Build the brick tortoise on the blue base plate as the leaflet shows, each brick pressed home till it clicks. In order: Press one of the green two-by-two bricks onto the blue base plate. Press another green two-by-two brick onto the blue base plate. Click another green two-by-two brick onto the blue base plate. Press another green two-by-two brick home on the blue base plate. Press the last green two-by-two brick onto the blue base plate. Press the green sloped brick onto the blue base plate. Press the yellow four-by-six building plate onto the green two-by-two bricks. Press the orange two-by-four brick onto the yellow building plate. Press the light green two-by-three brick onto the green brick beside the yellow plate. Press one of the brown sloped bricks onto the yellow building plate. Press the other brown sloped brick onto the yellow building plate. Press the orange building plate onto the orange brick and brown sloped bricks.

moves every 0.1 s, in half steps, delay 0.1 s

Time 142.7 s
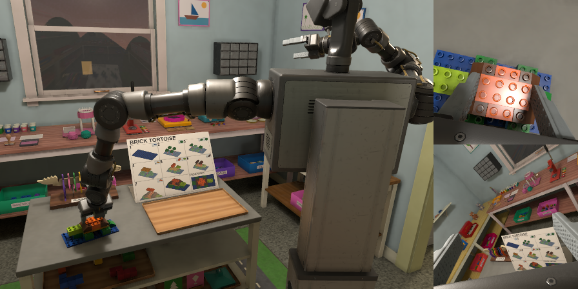C519 R571514596419516556557543570110e679529575 L380674534467582547582500557063e419558495

hold
hold
L503496499
L500488500
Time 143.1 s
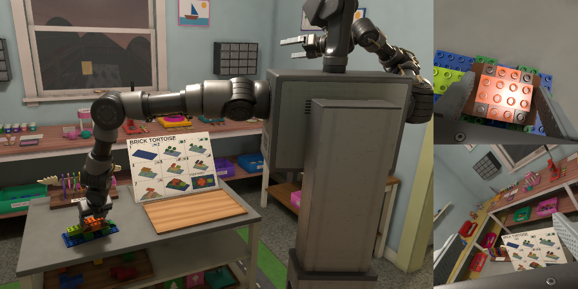C519 R569514596419516556557543570110e679529575 L380674534467582547582500557074e419558495

L500476500500500500536
L502450495
L509426484
L520408469
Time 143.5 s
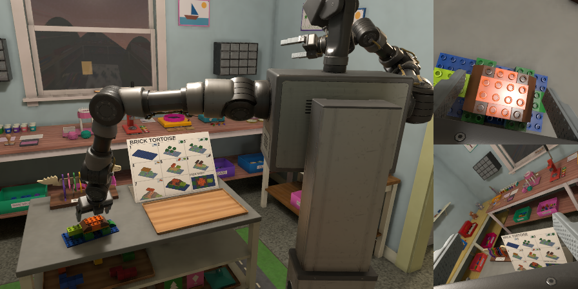C519 R569514596419516556557543570110e679529575 L381669534467582547582500557102e419552491

L531404459
L533412455
L529424458
L523448468
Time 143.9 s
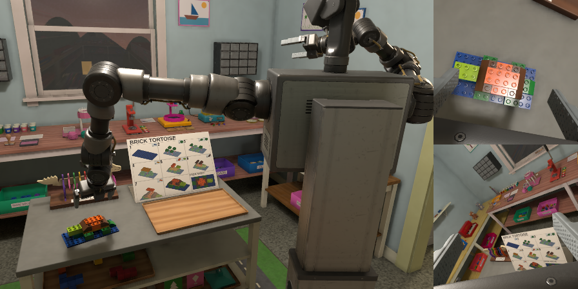C519 R570514596419516556557543570110e679529575 L386648525467582547582500557110e422531474

L513468480
L507488490
L502496496
hold
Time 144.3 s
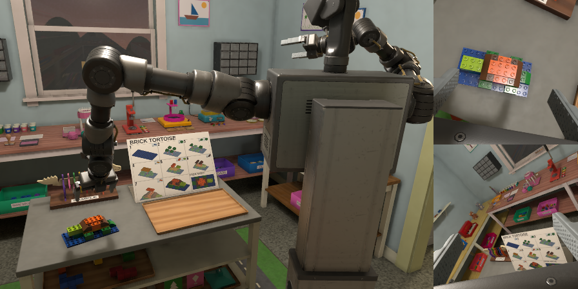C519 R569514596419516556557543570110e679529575 L389642522467582547582500557110e423526471

hold
hold
hold
hold
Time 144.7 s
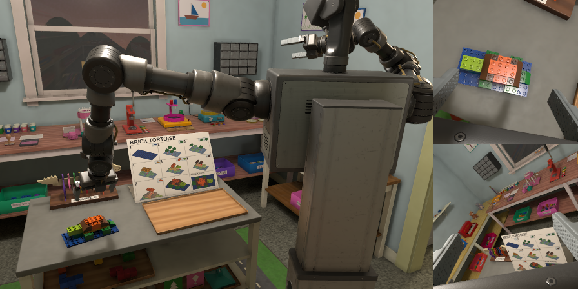C519 R569514596419516556557543570110e679529575 L389642522467582547582500557110e423526471

hold
hold
hold
hold
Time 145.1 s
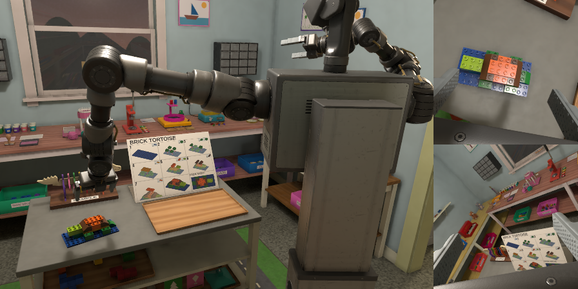C519 R569514596419516556557543570110e679529575 L389642522467582547582500557110e423526471

done
